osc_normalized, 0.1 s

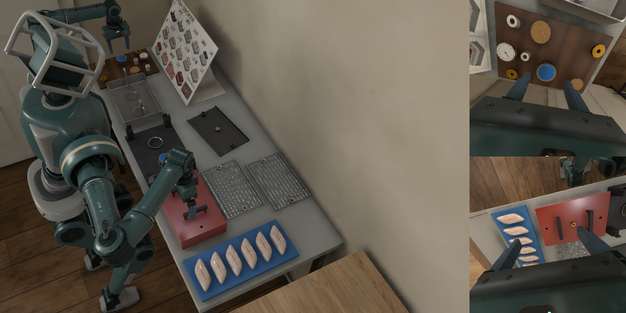R 270 -375 1030, 0 0 -100, 0 100 0, 110. L 370 581 904, 0 0 -100, -100 0 0, 66. Base. Camera -24 -1195 2319, 31 55 -78, 89 -46 3

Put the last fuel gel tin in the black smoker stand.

[0.000, 0.000, 0.000, 0.000, 0.000, 0.000, -1.00, 0.001, 0.005, -0.062, 0.000, 0.000, 0.000, -0.20, 0.000, 0.000, 0.000]
